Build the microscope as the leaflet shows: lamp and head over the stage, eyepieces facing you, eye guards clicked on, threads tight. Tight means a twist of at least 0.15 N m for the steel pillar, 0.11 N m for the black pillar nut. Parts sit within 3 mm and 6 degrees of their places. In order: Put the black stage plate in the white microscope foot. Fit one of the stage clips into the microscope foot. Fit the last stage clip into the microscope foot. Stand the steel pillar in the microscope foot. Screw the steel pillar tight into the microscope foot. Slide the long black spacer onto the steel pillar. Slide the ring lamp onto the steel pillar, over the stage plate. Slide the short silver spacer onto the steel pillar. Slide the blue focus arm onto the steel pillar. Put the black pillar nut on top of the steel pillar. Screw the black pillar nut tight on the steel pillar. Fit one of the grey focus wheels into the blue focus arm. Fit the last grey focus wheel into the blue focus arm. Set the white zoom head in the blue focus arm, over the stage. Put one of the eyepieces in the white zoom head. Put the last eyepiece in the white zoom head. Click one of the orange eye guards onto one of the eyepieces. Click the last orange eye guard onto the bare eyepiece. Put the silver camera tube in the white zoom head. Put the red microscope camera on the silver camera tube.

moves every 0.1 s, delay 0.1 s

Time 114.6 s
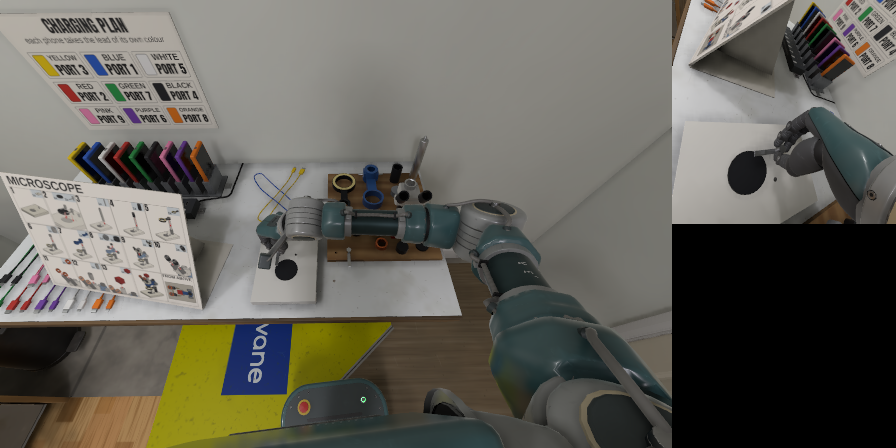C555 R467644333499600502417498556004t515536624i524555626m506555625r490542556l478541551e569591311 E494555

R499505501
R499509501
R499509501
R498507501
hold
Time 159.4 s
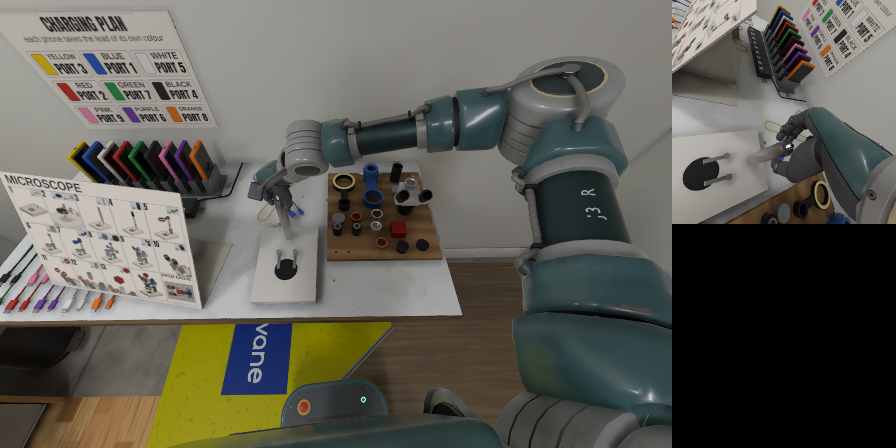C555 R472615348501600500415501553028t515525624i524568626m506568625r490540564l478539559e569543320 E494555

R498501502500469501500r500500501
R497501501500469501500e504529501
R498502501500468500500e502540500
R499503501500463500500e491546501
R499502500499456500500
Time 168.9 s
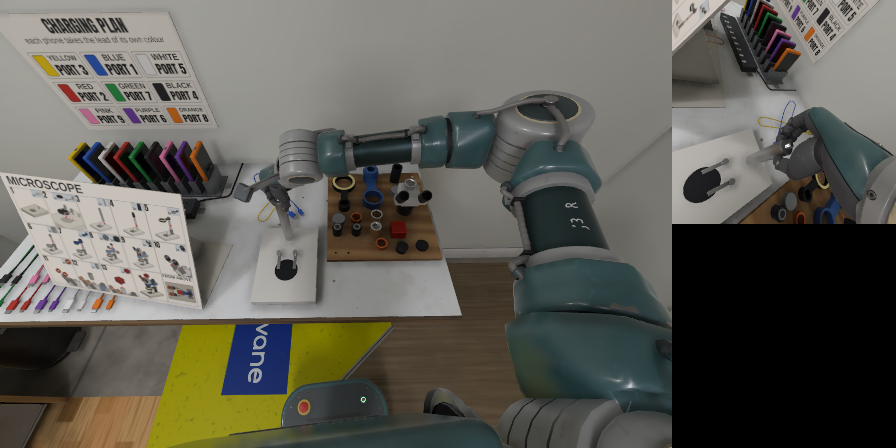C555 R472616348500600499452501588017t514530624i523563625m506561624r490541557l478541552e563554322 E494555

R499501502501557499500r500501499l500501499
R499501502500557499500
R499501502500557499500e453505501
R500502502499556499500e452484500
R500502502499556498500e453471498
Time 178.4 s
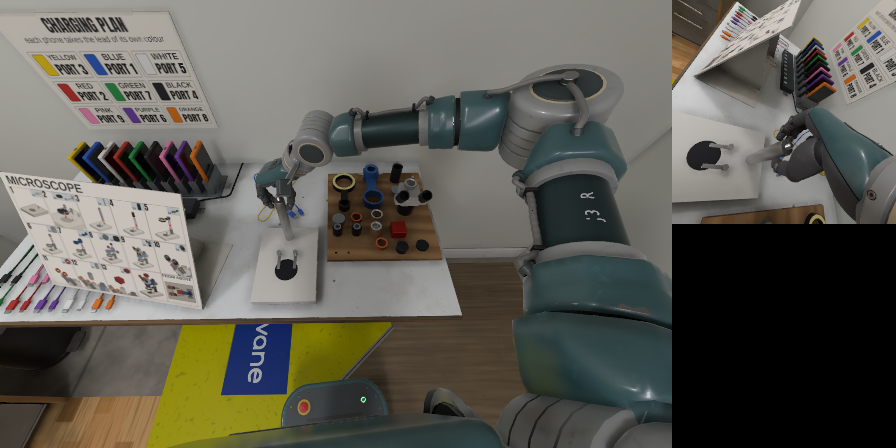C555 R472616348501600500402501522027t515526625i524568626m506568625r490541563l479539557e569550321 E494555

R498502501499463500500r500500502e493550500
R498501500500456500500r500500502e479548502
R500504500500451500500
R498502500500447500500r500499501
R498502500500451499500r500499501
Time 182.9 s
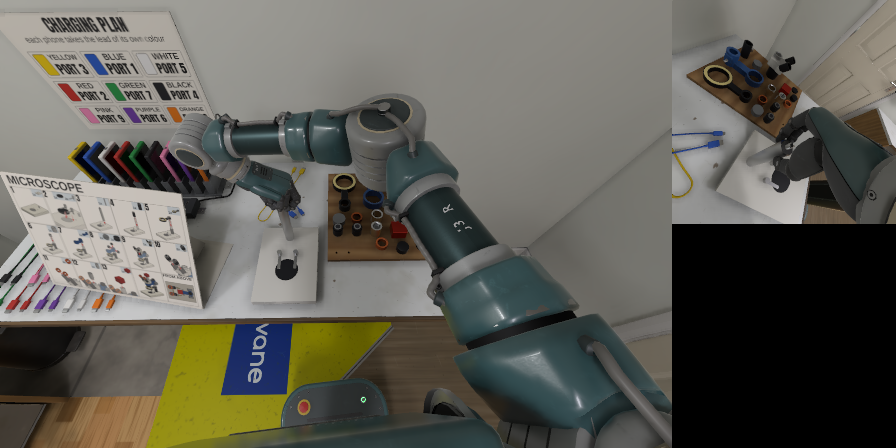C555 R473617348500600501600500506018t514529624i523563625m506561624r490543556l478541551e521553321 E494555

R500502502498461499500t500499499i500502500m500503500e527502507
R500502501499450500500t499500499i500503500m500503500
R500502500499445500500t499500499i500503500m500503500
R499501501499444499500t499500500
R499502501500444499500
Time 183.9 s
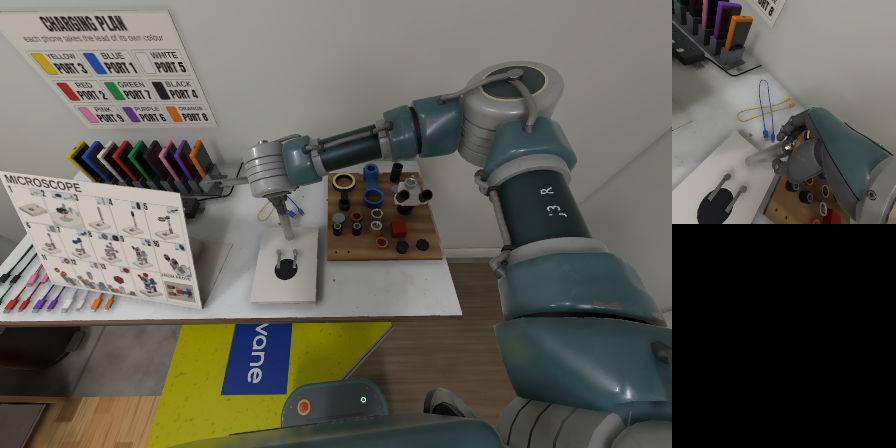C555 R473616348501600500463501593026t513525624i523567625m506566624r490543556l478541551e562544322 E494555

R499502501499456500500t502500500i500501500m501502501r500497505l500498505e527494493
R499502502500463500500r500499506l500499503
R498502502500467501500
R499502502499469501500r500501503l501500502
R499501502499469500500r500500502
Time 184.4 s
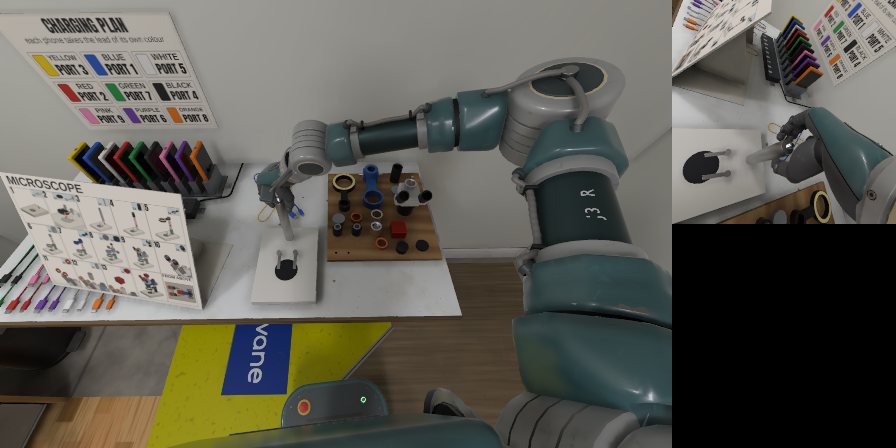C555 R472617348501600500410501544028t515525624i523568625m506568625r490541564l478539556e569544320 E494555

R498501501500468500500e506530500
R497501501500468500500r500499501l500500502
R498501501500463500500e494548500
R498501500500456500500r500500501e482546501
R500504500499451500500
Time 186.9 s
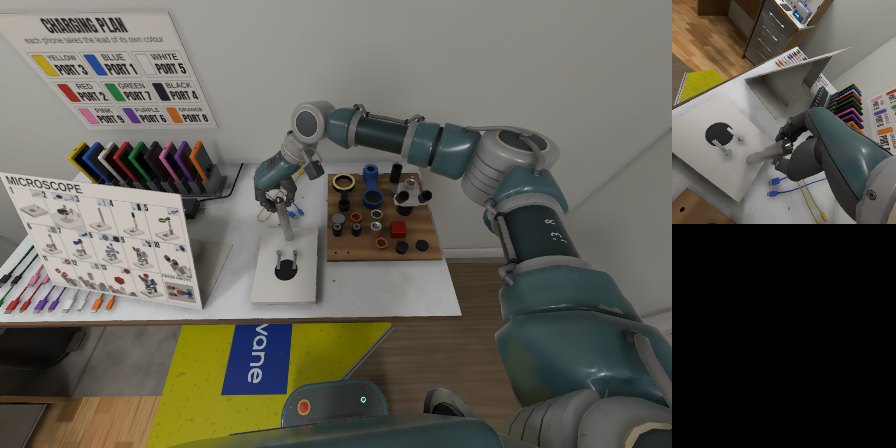C555 R472617348501600500400501498017t514531624i524563625m506561624r490540563l479539556e570560320 E494555

R499501501500538501500i498489497r500500497l500500498e514490496
R499502501500538500500r500500497l500500498
R499502501499539500500
R498502501500540500500t504518494r500501498l500501498
R499502501500545500500
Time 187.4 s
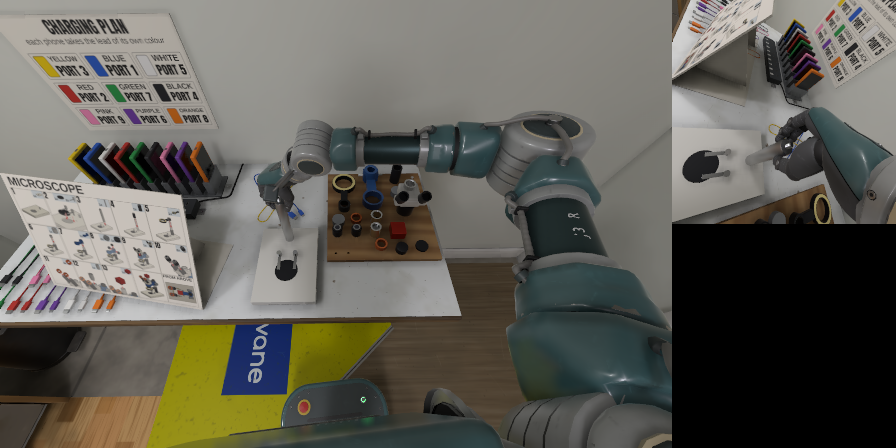C555 R473617348500600499423500564017t514530624i524563625m506561624r490540559l479540553e570559320 E494555

R499502501500552499500
R499502502500556499500r499501499l500501499e463508508
R499502502500556499500
R499501502500556499500e454507505
R499502501500557499500t505519494m500494498r500501499e452498503
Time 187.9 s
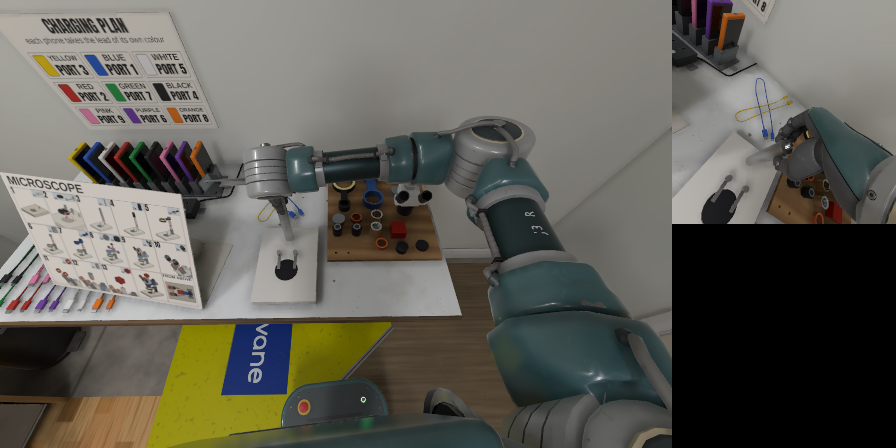C555 R473617348499600499498501600017t513530624i524562625m506561624r490542557l478542551e555562323 E494555

R499502501500557498500e452483501
R500502501499557498500e453472498
R500501501499557499500t510519494m500493497r500501499e459478496
R500501500500556499500e466494494
R499501501500547499500t515519495e474498495
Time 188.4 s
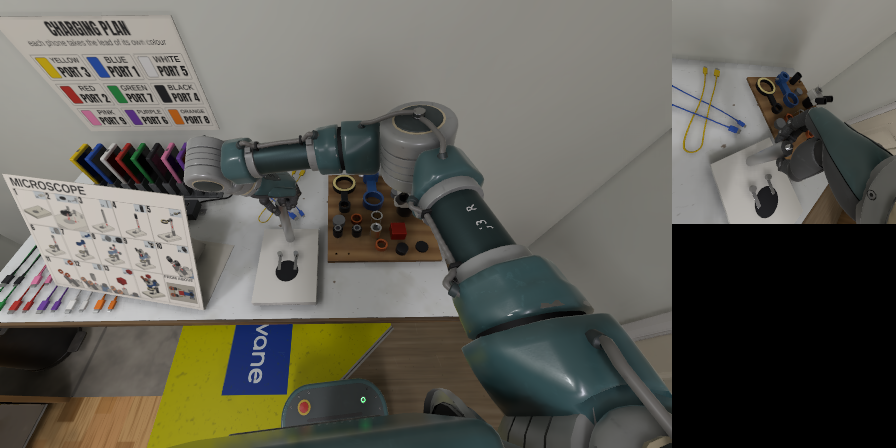C555 R473617348499600500590501543014t507532623i525560625m506560624r490543556l478542551e526556323 E494555

R498501502499534499500e482492496
R499500502499520499500t519517495i497490496
Rt518514496
R499501504t517511497i497492497m499498499
Rt516510497m499500500
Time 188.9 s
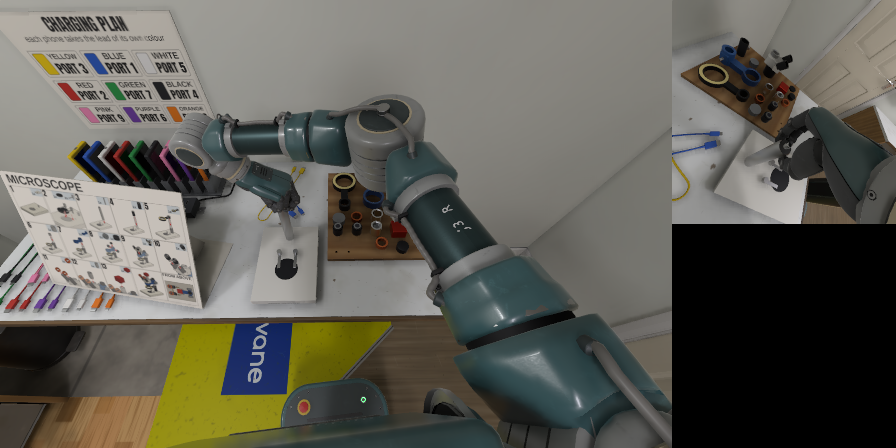C555 R473617347501600500600499502010t506534623i524561625m506557623r490543556l478542551e521554321 E494555

Rt513509498i498492497
R499501504500499500500t507504500i500496499
R499501504499496500500t500501500i501500500m501500500
R499501504499488500500t500499500i500501500m501501500
R499502503499478500500t501499500i500502500m501502500e515496505
R499502503499469500500t502498500i500502500m500502500
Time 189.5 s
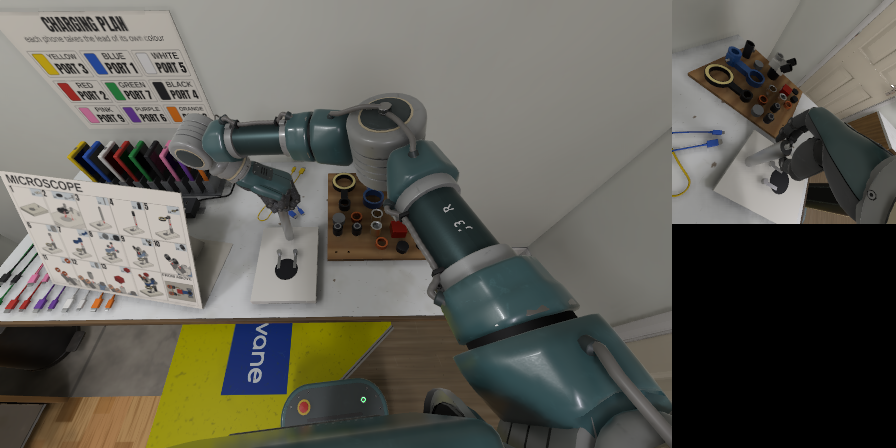C555 R473616348500600500599500510014t504532623i524563625m506559624r490543556l478542551e521553321 E494555

R499502502499462500500t502497500i500504500m500503500
R499501502500458500500t507495501m500506501r500498504l500498504e532501507
R499501501500457500500t510495501m500507501r500499504l500499503
R500502501499458500500t510497501i500501500m500505501r500498507l501498505
R499501501500458499500t504500500i500501500l500500503e534483502
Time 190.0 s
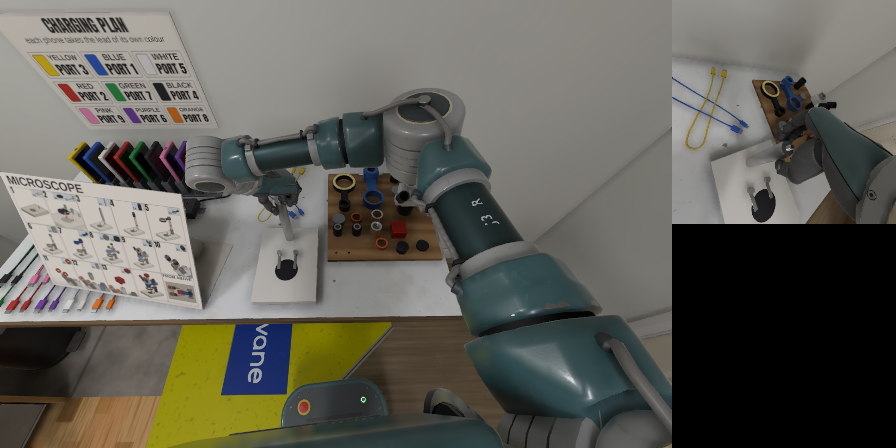C555 R473617348500600500563500577028t513525624i523567625m506567625r490542560l478540554e538551324 E494555

R499502501500464499500t501501500r500500503l500500503
R499501501500472500500r500500502l500500502
R499502501500483500500r500500502
R499502501500493500500l500500501
R498502500r500500501l500500501
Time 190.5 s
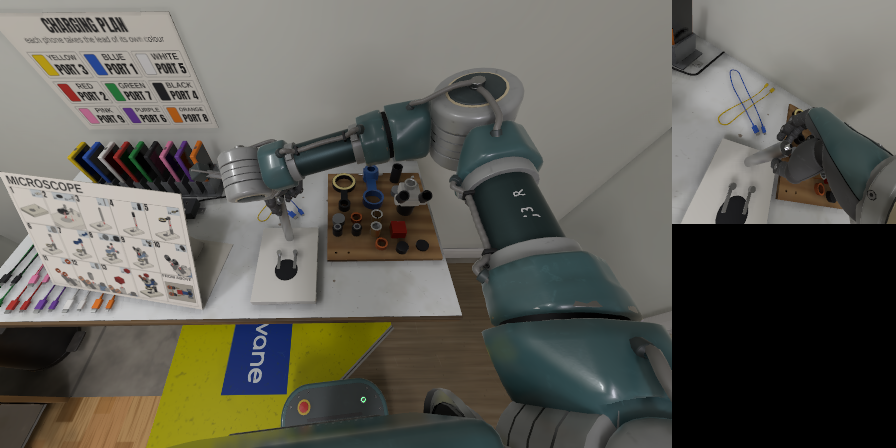C555 R473617348501600500517500599028t515525624i523568625m506568625r490541565l478540558e547548324 E494555

hold
hold
hold
R499501501499501500500t500503500i500497500m500497500l501499501
Rt500504500i500496500m500496500
R498501502500501500500i500496500m500496500
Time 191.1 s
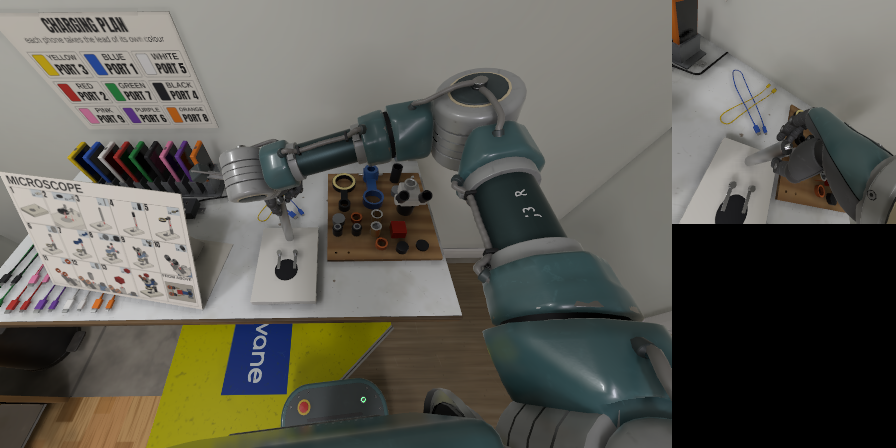C555 R473617348501600499517501599024t515527624i523566625m506566625r490541566l479539560e547548324 E494555

R498502502500502500500t500499500i500496500m500496500
R499502501i500496500m500496500
R499502501500502500500i500495500m500496500
R499502501500504500500i501500500m500496500
R499502500500508500500i500501500m500495500
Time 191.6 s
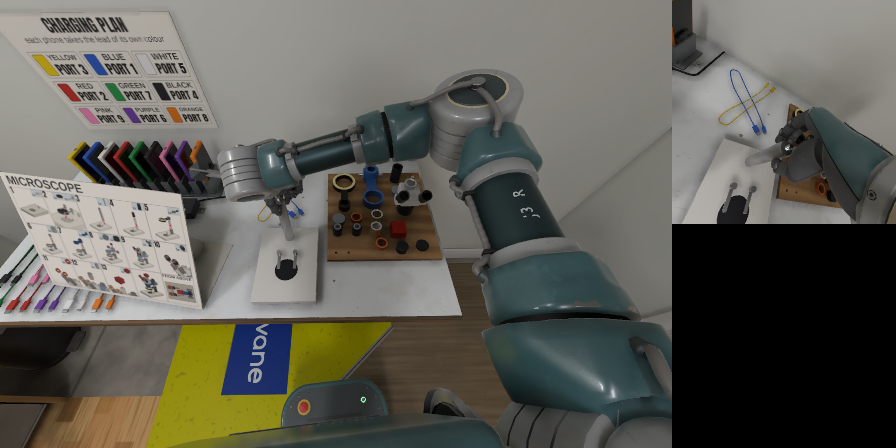C555 R473617348500600499521500598021t515525624i524562626m506560625r490540566l479539560e546548324 E494555

R499502500500517500500t501508499i499495499m500497499
R499502500500526500500t502521494i498488496m499491495r500500498l500500498e483504500
R498502500500530500500t504533488i497482494m499486492r500500497l501500497
R498501501500531500500t506539482i496479491m499482490r500500497
R499501501500529499500t509541479i496478490m499480489r500500497l501501497e483506499
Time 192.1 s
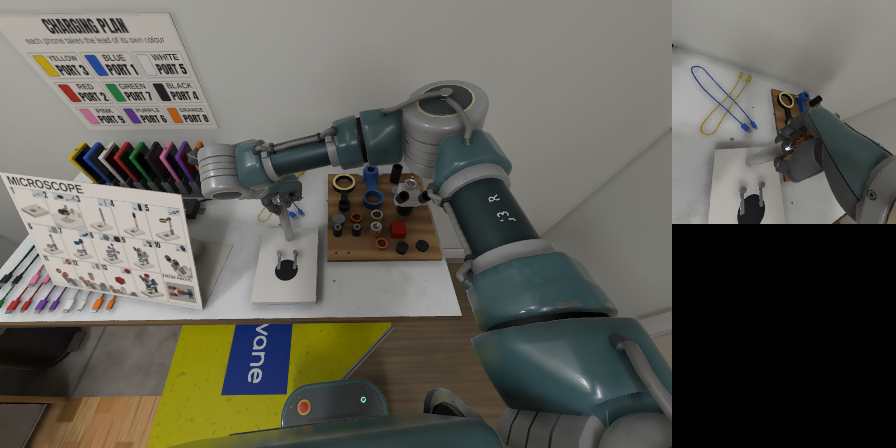C555 R473617348500600500562500578015t510529624i524559625m507559625r490540563l479539557e536552324 E494555

R499501500500524499500t511541479m498479488r500500497
R499501500500514500500t513540480i494481491r500500497l500500498
Rt513539480r500500497l500500498
Rt514538480i489481490l500500498
Rt515534484i491481491m499482490r500501497l500501498
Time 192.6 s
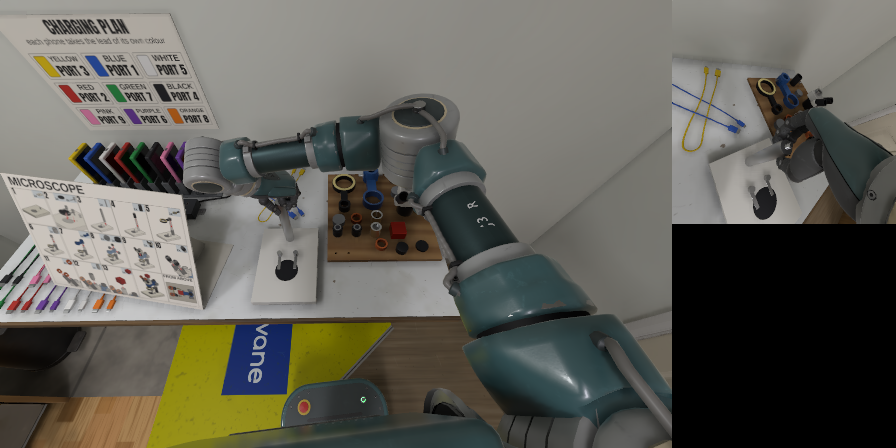C555 R473618348500600500579500562011t509532623i529558625m506558625r490540559l479540554e531555323 E494555

Rt512528489i491484493m499485492r500501499
R498502503t503510497i496495498m499495498r500500501l500500501
R498504503t499500499i503498499m499501500
Rt499499500i501500500m500503501
Rt500499500i502500500m500504501
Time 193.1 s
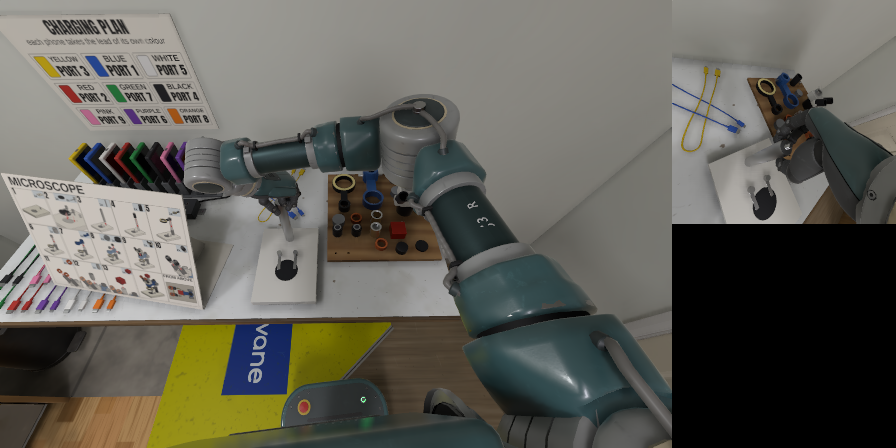C555 R473618348500600500579500562016t508529623i528560625m505559625r491540559l479540554e531555324 E494555

R498503502t501499500i502501499m500503500
R498500501t502496500i501506500m500507500r500500501l500500501
R499490501t505490501i499512500m501513500r500500503l501499502
R500479502t505486501i498515500m501516500r500500504l501498503
R504472504t504489501i497514500m501513500r499500504e508460499
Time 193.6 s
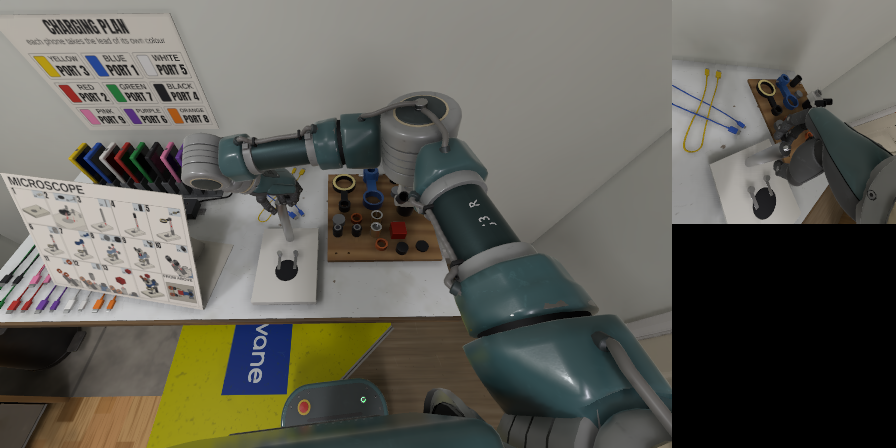C555 R473614348500600500578500562039t513519624i528572625m506573625r491540562l479539556e532552323 E494555

R512471508501499501500i497508500r499500503l500500502e515448497
R528478517503498504500i497504500e535461498
R544490525504497506500r500500502l500500501e556480499
R553501531505497507500l500500501e566493497
R554508531506497507500i499500500l500500501e567500493
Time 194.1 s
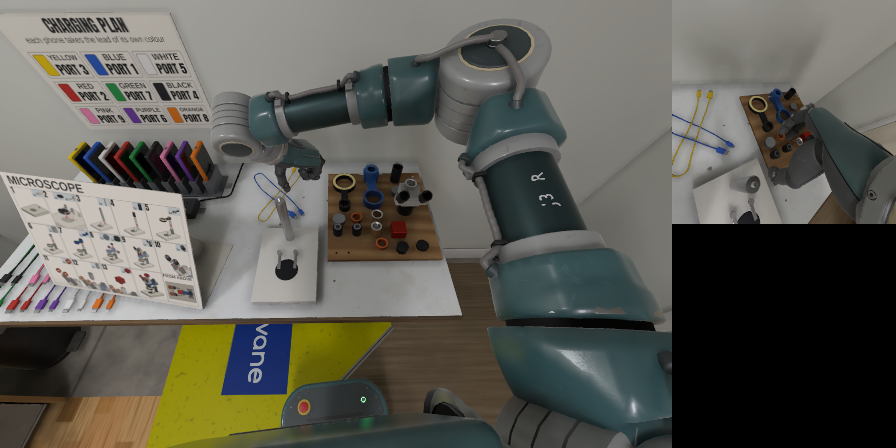C555 R491604358492599506576502565053t514513624i524580625m507580625r490540566l479538558e552536322 E494555

R553513531506496507500e565511490
R553515531507496506500l500501501
R554518531507497506500
R553519531507497507500
R552522531507497507500e550515476
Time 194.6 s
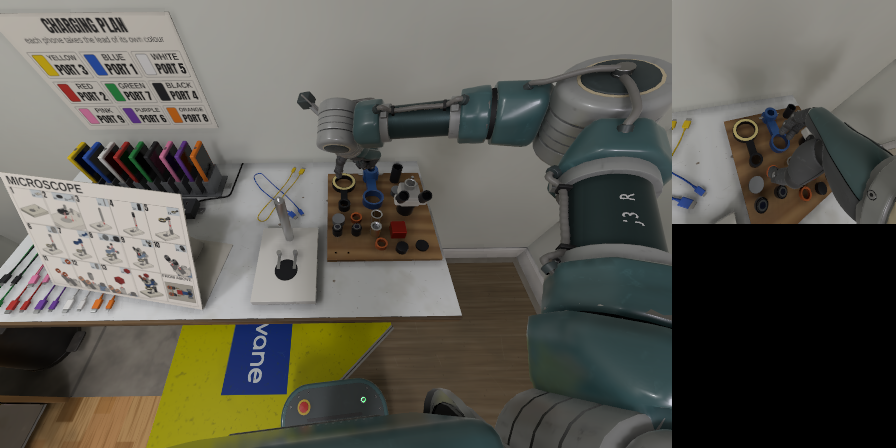C555 R517610373480597516572503570053t514513624i524580625m507580625r490540566l478539560e577541317 E494555

R552523532507497506500e541514477
R551524532507497506500e535516478
R551525532507497507500e530518479
R550527532508497507500e526519481
R547528531508498506500
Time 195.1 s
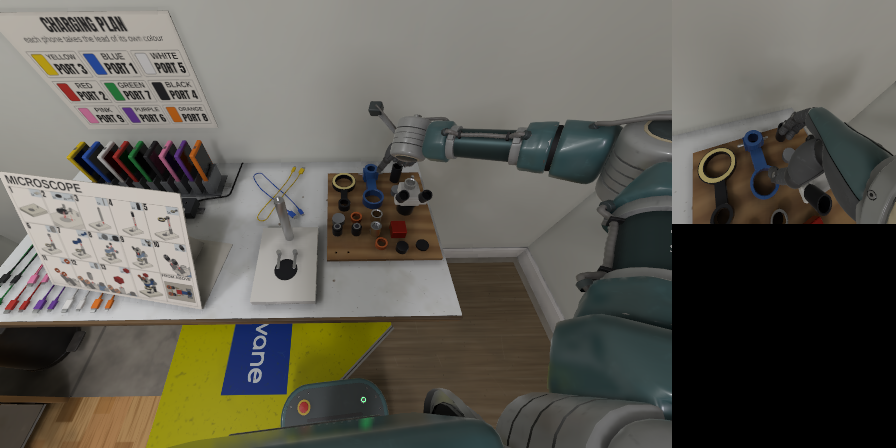C555 R545621390467591526567503575053t514513624i524580625m507580625r490540566l478539560e597549306 E494555

R540527529507498505500
R531526525506498505500
R519520518504499504500
R508515512502500502500
R500509507
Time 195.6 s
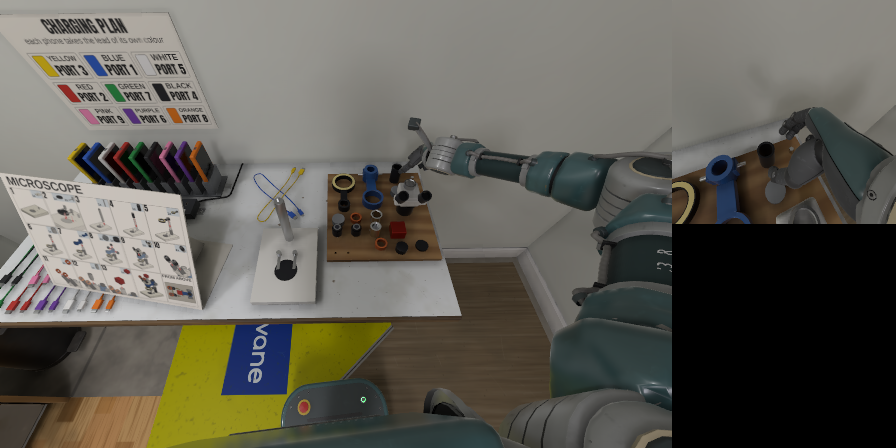C555 R562635402458584534564501577053t514513624i524580625m507580625r490540566l478539560e602560301 E494555

R499505503501500500500e499499501
hold
hold
R495507503t501503500i500497500m500498500
R492514506t501505500i500495500m500495500
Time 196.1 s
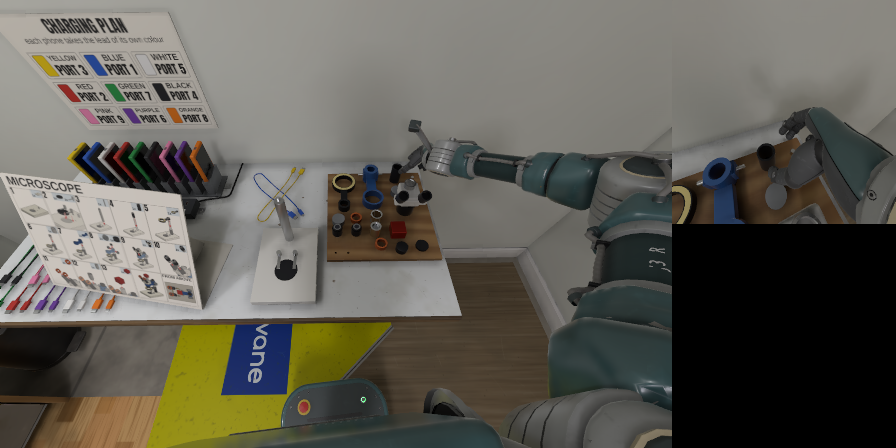C555 R562636403458584535564500577052t514513624i524580625m507580625r490540566l478539560e600560302 E494555

R490518508t500505500
R490518508t500504500i500496500m500496500
R491517506t500504500i500496500m500496500
R493514505t500504500i500496500m500496500
R496508503t500504500i500496500m500496500
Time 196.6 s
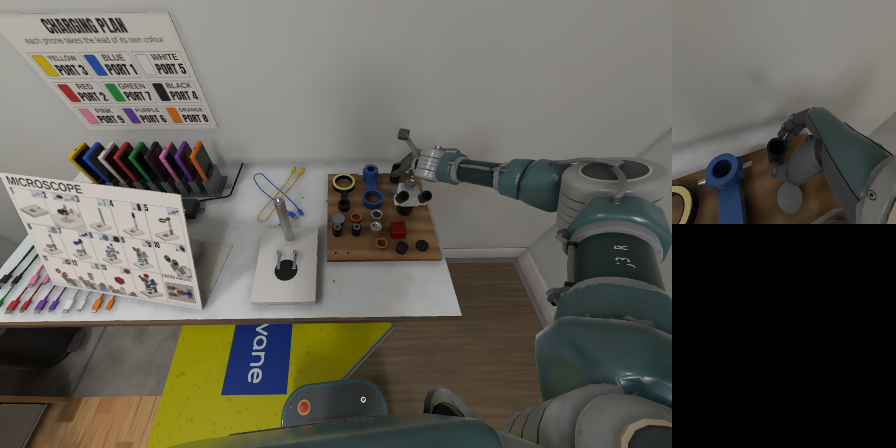C555 R557644407458584534564500577038t515520624i524573625m507573625r490540566l478539560e595566306 E494555

Rt500504500i500497500m500496500
Rt500504500i500496500m500496500
Rt500504500m500496500
Rt500499500i500496500m500498500
Rt500504499i500499500
Rt501513497i499497499m500496498r500500498l501500498
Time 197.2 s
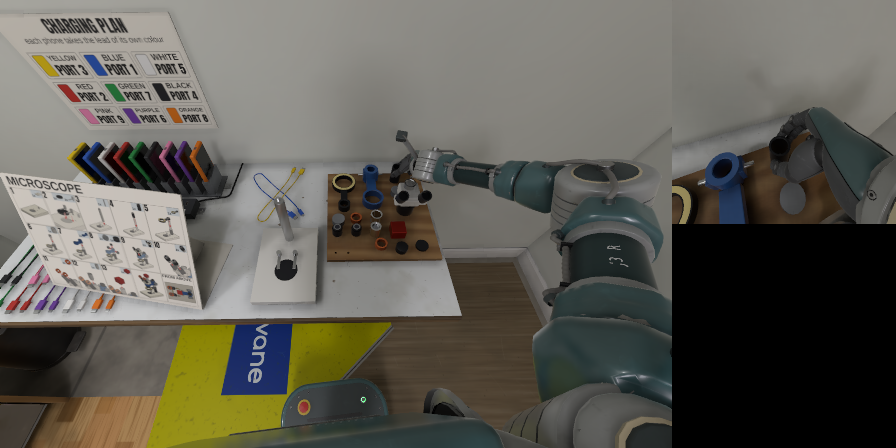C555 R557645407458584534564500577030t515522625i524568625m507568625r490540566l478539560e594567307 E494555

Rt502521495i499494498m499492497r500500497
Ri499492498r500500497l501500497
Ri499490498m500490497r500500497
Rt501518495r500500497l501500498
Rr500500497l500500498
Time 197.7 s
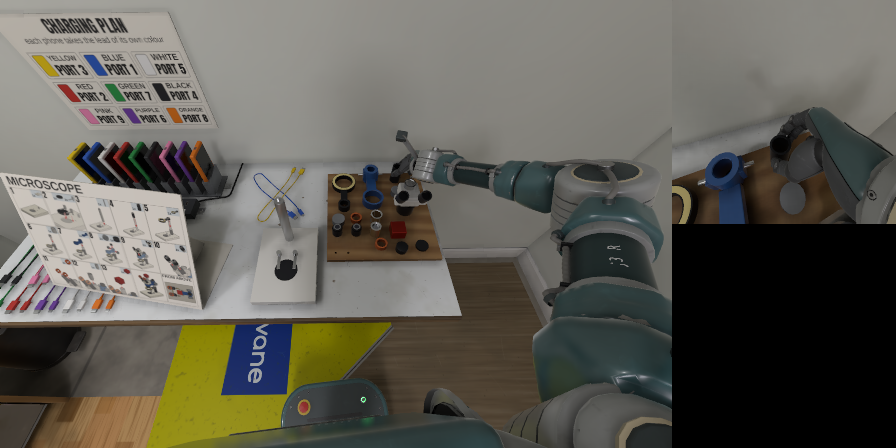C555 R557645407458584534564500577027t516526624i524568625m506568625r490540562l479539556e594567307 E494555

Rr500500497l500500498
hold
Rr500501497l500501498
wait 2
R496492499r500501499l500501498
R491481496500499500500
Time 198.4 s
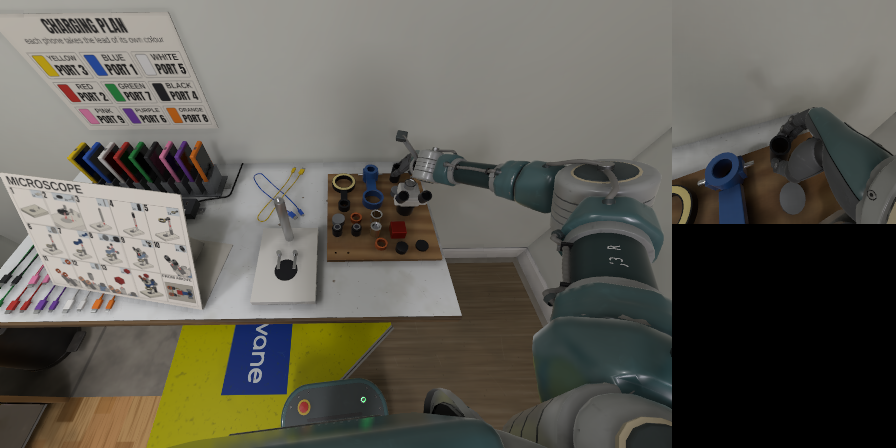C555 R557645407458584534564500577027t515526624i524568625m507568625r490541557l478540553e594567307 E494555

R480472487499495499500e511479495
R468468479499490497500r499501499l500501500e511475495
R459466473499488497500e511475493
R454468469498487497500e509479494
R452469468499486498500
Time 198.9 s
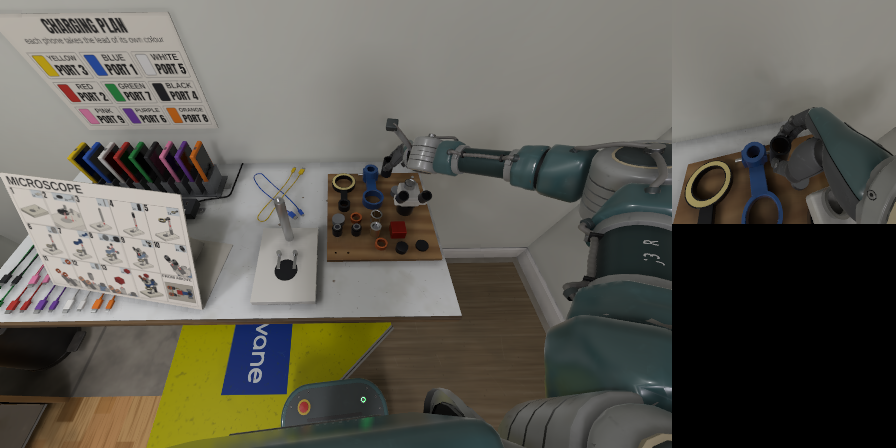C555 R542629396456586528552499585027t515526624i524568625m507568625r490542556l478542551e599556304 E494555

R451472467499485498500e503482497
R451471467499485499500e499480500
R449473467498485499500e496481502
R449475467498485499500e495485503
R450475467499485500500e492483504
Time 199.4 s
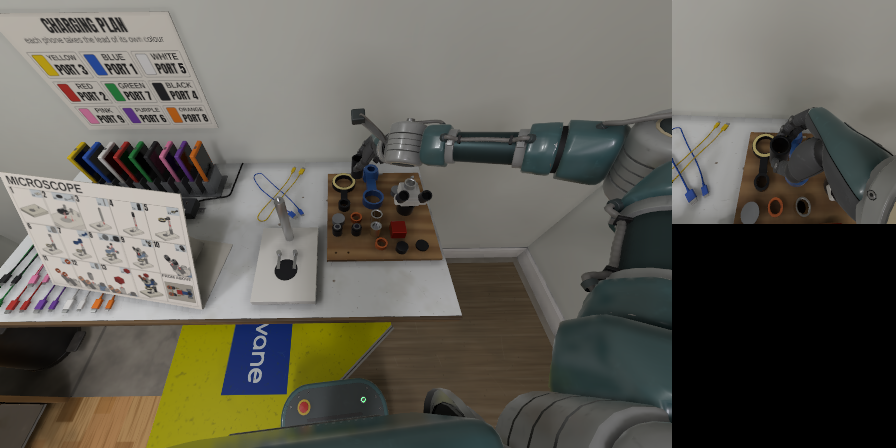C555 R518613380453587516530499595027t515526624i524568625m507568625r490542556l478542551e598547305 E494555

R450476467500485500500
R449477466499485500500
R449479466499485501500e487486507
R450481467499484502500e483487508
R454486470500485502500e483491508
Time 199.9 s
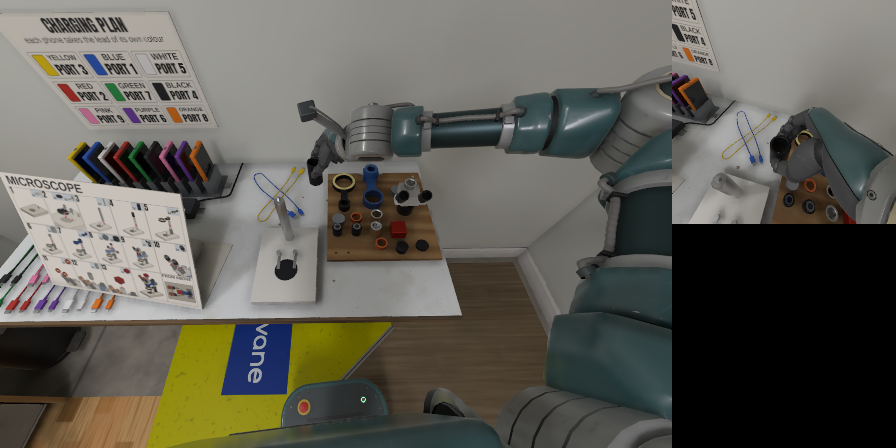C555 R491599361451587501503500600027t515526624i524568625m507568625r490542556l478542551e590539310 E494555

R461492474500488502500e485495507
R472499482499491502500e492498504
R483505490499494501500
R492505497500497501500
R497503500
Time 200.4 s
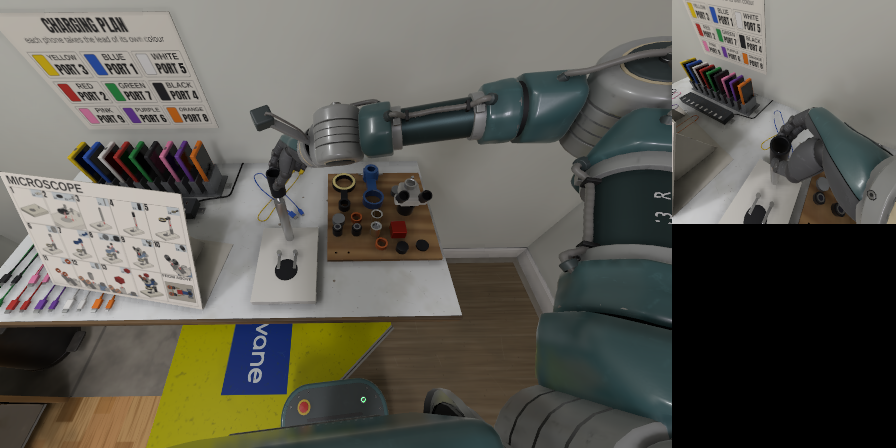C555 R473596348449586490482500598027t515526624i524568625m507568625r490542556l478542551e581537315 E494555

hold
hold
R498508501500500499500
R498514501499500498500
R498515501499500498500
